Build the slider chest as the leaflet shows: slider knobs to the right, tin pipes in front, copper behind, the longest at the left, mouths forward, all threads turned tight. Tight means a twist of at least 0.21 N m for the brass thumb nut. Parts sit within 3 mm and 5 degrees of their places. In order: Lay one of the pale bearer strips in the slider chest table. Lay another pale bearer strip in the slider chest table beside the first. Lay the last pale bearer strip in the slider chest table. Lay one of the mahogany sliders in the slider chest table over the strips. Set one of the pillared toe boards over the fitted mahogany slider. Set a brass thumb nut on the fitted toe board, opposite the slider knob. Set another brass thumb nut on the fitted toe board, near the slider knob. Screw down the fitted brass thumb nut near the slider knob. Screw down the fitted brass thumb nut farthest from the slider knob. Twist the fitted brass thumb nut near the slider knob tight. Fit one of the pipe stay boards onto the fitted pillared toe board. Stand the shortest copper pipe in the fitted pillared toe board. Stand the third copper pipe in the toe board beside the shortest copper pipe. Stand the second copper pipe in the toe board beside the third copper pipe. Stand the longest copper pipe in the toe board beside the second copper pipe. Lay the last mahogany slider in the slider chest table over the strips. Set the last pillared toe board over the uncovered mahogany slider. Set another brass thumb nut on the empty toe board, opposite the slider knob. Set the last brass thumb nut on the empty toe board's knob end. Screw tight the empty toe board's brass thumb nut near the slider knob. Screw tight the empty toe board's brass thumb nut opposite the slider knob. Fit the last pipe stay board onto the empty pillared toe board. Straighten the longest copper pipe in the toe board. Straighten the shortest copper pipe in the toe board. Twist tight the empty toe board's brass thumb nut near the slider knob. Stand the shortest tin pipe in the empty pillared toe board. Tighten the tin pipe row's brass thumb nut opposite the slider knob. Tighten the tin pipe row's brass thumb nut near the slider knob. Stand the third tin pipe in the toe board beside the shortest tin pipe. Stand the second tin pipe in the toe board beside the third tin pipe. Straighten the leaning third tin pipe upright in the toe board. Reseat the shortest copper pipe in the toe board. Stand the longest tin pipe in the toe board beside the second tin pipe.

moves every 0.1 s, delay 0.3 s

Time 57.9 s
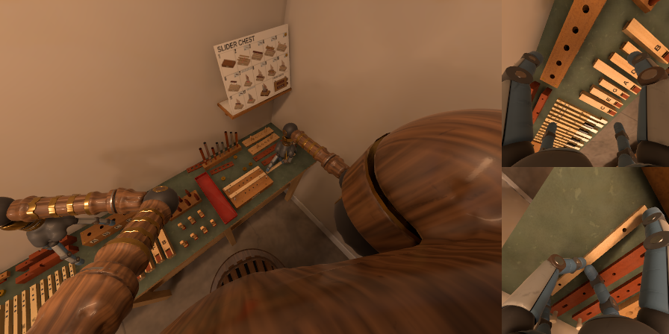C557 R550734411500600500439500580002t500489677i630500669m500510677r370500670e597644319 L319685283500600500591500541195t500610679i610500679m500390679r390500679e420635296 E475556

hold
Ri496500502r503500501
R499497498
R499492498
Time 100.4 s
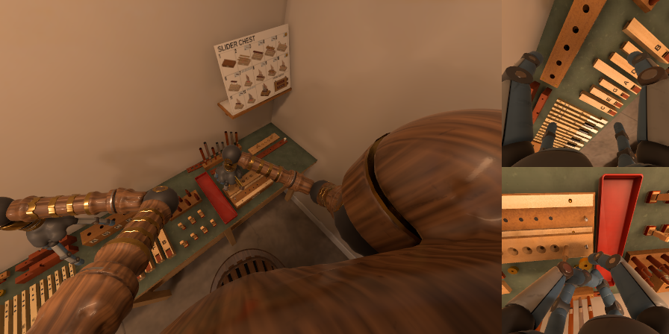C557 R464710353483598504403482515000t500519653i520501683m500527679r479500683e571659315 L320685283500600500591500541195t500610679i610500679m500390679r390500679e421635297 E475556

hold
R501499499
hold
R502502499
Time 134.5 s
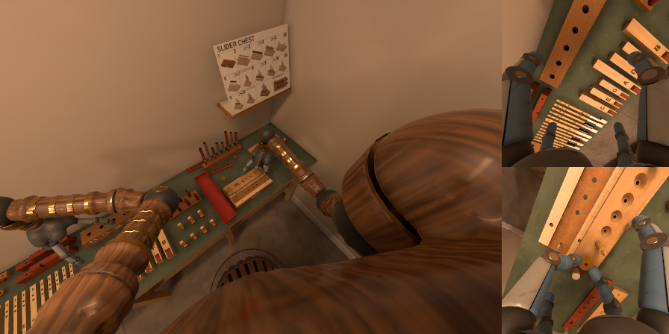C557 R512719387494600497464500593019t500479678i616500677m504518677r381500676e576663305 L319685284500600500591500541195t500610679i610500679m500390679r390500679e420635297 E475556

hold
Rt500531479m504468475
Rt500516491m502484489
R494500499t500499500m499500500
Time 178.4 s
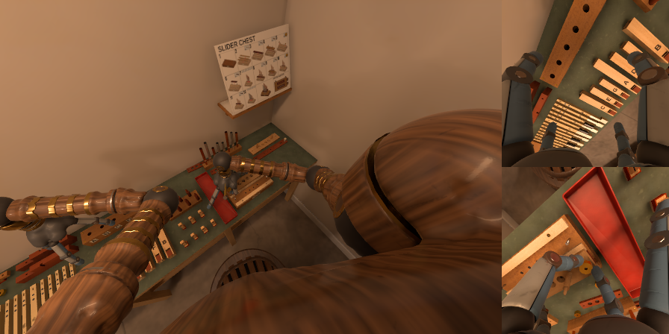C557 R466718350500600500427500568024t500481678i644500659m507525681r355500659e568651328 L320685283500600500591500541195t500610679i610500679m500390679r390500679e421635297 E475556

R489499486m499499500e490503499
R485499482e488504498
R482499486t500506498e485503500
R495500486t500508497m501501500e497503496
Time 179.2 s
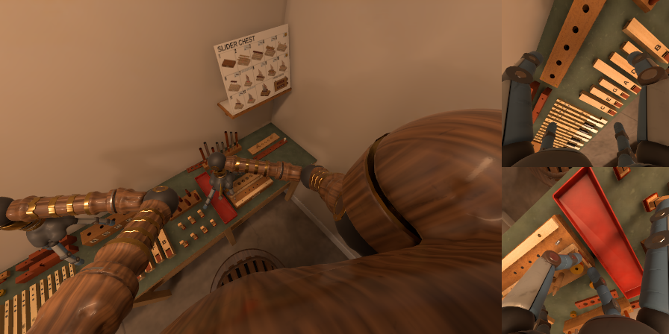C557 R461719348501600500427500568020t500480679i644500659m500519679r355500659e563652329 L320685283500600500591500541195t500610679i610500679m500390679r390500679e421635297 E475556

R518500514
R506500514m494494498
R490499513t500499500m494491497
R486499501m498496499
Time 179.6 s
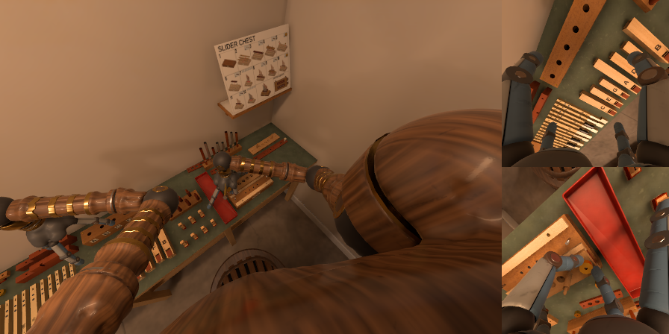C557 R466719350500600500427500568024t500481679i644500659m506525681r355500659e568651328 L320685283500600500591500541195t500610679i610500679m500390679r390500679e421635297 E475556

R489499487m500499500
R485499483t500504498
R482499485t500506497m501501500
R495500485t500509496e498502498
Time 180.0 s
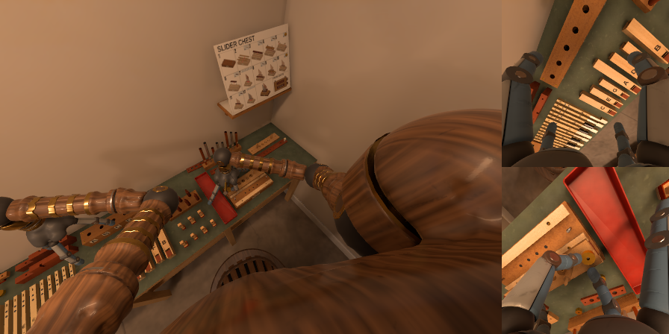C557 R465719354501600500427501568022t500477680i644500659m499519679r355500659e566650330 L320685283500600500591500541195t500610679i610500679m500390679r390500679e420635296 E475556

R511500485t500509496e513502494
R515499498t500503499e514500497
R512499512t500499501e508496502
R515499515t500497502e510495503
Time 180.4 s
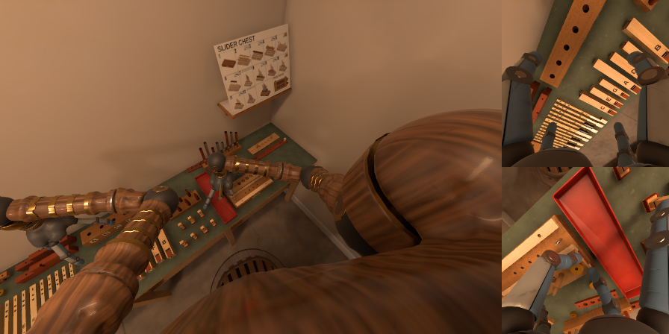C557 R461719348501600500427500568020t500480679i644500659m500519679r355500659e563652329 L320685283500600500591500541195t500610679i610500679m500390679r390500679e421635297 E475556

R518500513m495498499
R506500514m494493497
R490500514m494491496
R486499501m498496499
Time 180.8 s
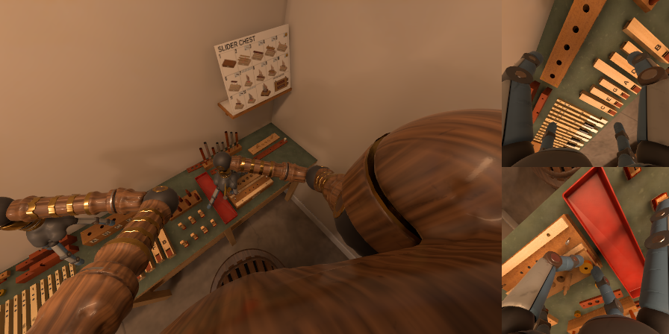C557 R466719350500600500427500568024t500482679i644500659m506526681r355500659e568651328 L320685283500600500591500541195t500610679i610500679m500390679r390500679e421635297 E475556

R489499487m500499500
R485499483t500504498m502501501
R482499485t500506497
R495499485t500508496
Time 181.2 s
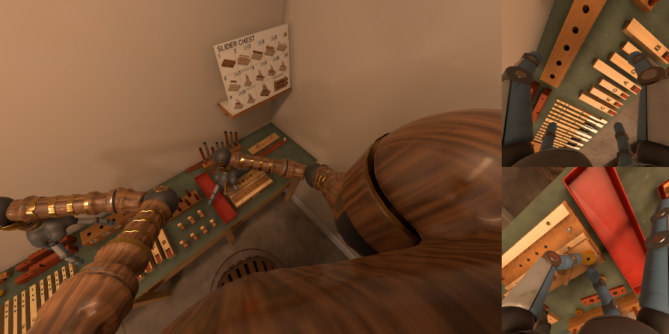C557 R465719355501600500427501568022t500478680i644500659m499519678r355500659e566650330 L320685283500600500591500541195t500610679i610500679m500390679r390500679e420635297 E475556

R511500485t500508496e513503493
R515500498t500503499e514499497
R512499512t500499501e508495503
R515499515e510495503
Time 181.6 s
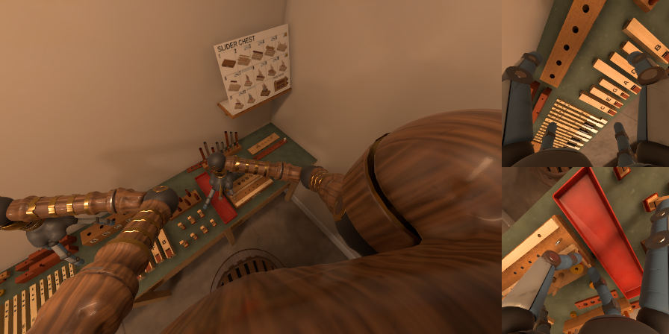C557 R461719348501600500427500568020t500480679i644500659m500519679r355500659e563652329 L320685283500600500591500541195t500610679i610500679m500390679r390500679e421635297 E475556

R519500513m495498499e513496501
R511500511t500499500m494493497e506497503
R501500510m493490495e496497506
R497499506m497495498
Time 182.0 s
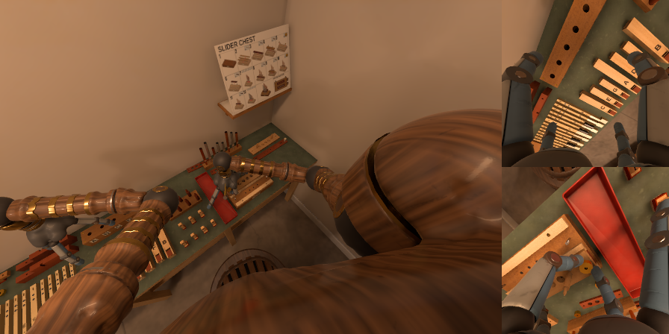C557 R466719350500600500427500568024t500481679i644500659m506525681r355500659e568651328 L320685283500600500591500541195t500610679i610500679m500390679r390500679e421635297 E475556

Rm500499500
Rm502501501
hold
Rt500497500m501504500
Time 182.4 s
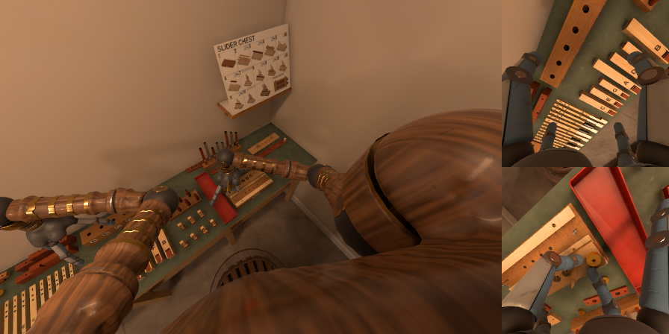C557 R468719354500600500427500568018t500480679i644500659m498519678r355500659e569650329 L320685283500600500591500541195t500610679i610500679m500390679r390500679e420635297 E475556

Rt500493500m500508500
hold
hold
hold
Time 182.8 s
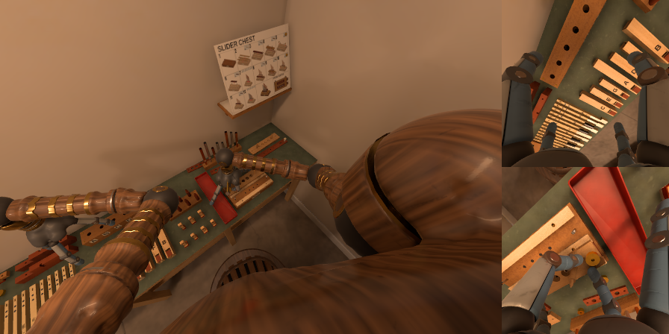C557 R468719354500600500427500568020t500480679i644500659m500520679r355500659e569650329 L320685283500600500591500541195t500610679i610500679m500390679r390500679e420635297 E475556

hold
R500499499
R497499496
R494499492
R493498491501498500500
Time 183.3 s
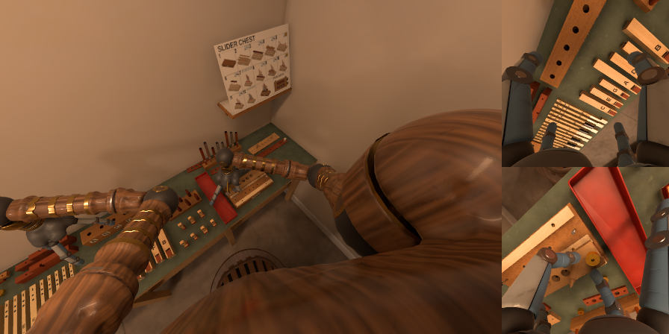C557 R468719354500600500427500568033t500474679i644500659m500527679r355500659e569650329 L320685283500600500591500541195t500610679i610500679m500390679r390500679e420635297 E475556

R494498492501495500500
R496499494501490500500
R499500497502485499500
R500500499502483499500
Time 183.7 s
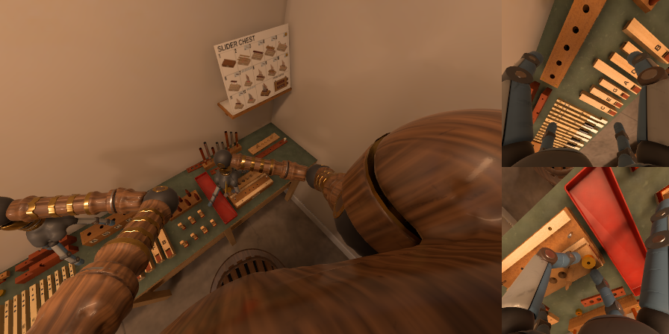C557 R466718352500600501426500567034t500474679i644500659m500527679r355500659e567650329 L320685283500600500591500541195t500610679i610500679m500390679r390500679e420635297 E475556

R500501499502483499500
R500501499503483498500
R500500499503484498500e498487514
R501499499501490500500
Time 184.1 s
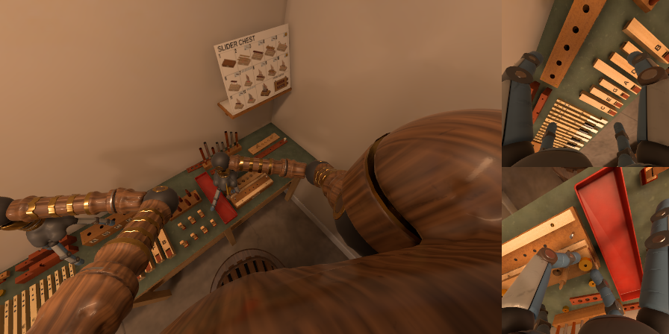C557 R464718351501600503416499554034t500474679i644500659m500527679r355500659e567647333 L320685283500600500591500541195t500610679i610500679m500390679r390500679e421635297 E475556

R501499500500497500500
hold
hold
Rt500502500i502500498m500497500
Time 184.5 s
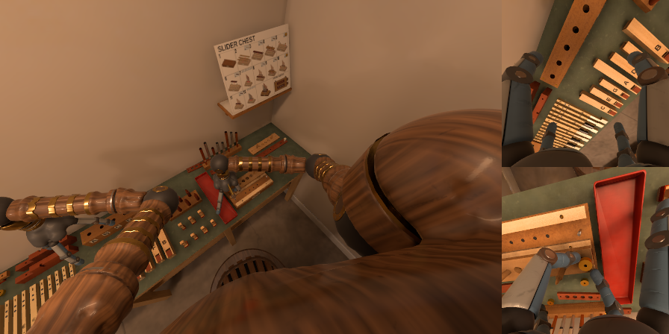C557 R464719351502600507405500532034t500474679i644500659m500527679r355500659e567643337 L320685283500600500591500541195t500610679i610500679m500390679r390500679e421635297 E475556

Rt500505500m500495500
hold
Rt500505500i502500498m500495500
Rt500499500m500495500
Rt500499500m500495500
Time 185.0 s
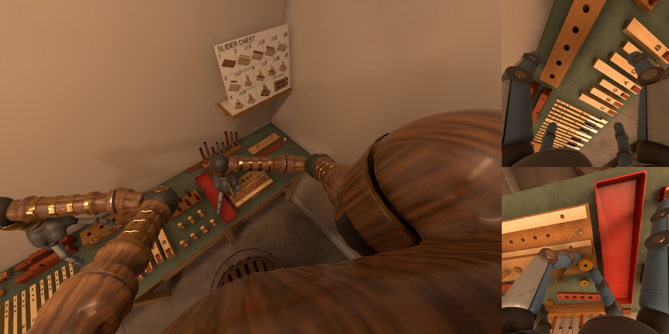C557 R464719351502600507405500531030t500475679i644500659m500525679r355500659e567643337 L320685283500600500591500541195t500610679i610500679m500390679r390500679e421635297 E475556

Rt500512494i501500499m500484491r501500500
Rt500524486i498500502m500469478r504500503
R501500499500501500500t500522488i493500506m500472480r508500507
R500499498500507500500t500515492i490500507m500479487r508500506
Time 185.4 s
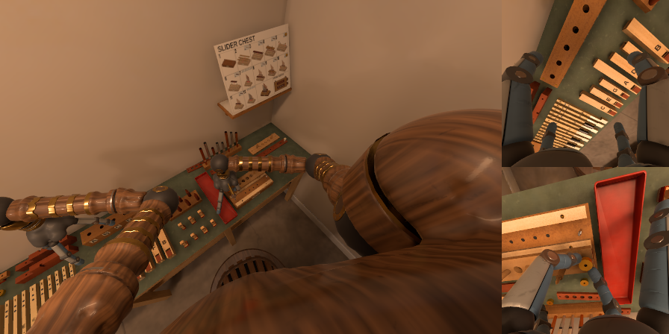C557 R464719351502600507405500531024t500476679i643500660m500521680r355500659e567643337 L320685283500600500591500541195t500610679i610500679m500390679r390500679e421635297 E475556

R499498498500513500500t500518490i491500507m500475484r506500505
R498499499500516500500t500521488i493500505m499471481r505500504
R497499499500517500500t500524485i492500505m500467477r505500503
R498498499501517501500t500528483i496500502m499464474r503500502
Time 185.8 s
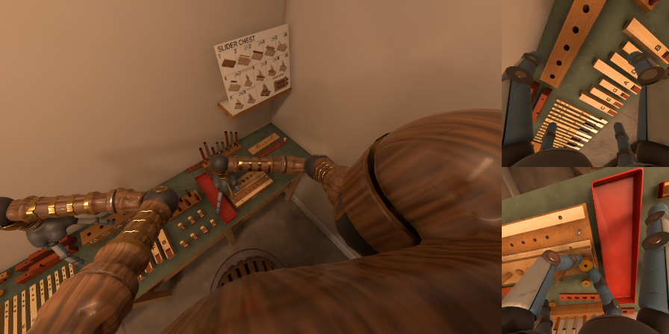C557 R464719351503600506407500538021t500479678i634500667m500520678r366500667e566644336 L320685283500600500591500541195t500610679i610500679m500390679r390500679e420635296 E475556

R498499499501516501500t500530480i497500502m500460470r502500501
R498499499500510500500t500532478i496500502m499459468r504500502
Ri495500503r503500502
R498498499501501501500i497500501r504500502
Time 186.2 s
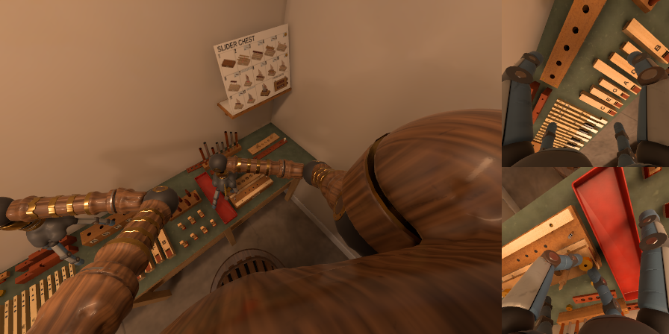C557 R464719351504600506420500560020t500479678i627500672m501519678r371500671e564649332 L320685283500600500591500541195t500610679i610500679m500390679r390500679e420635297 E475556

Ri497500501r504500502
Ri497500501r502500501
R497498499500501501500i495500502r503500501
R497498499500508501500i495500502r503500501e495502499
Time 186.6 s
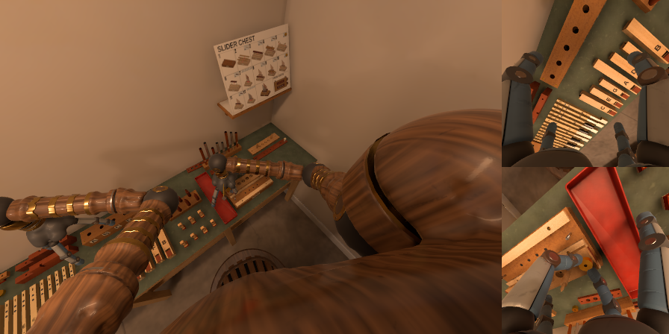C557 R464719351505600505423500564020t500479678i623500674m500519678r375500673e563650330 L320685283500600500591500541195t500610679i610500679m500390679r390500679e420635297 E475556

R497498499500515501500
R497498499501518501500i497500501m500460469r504500502
R497498499501519500500r504500502
R496498499500519501500
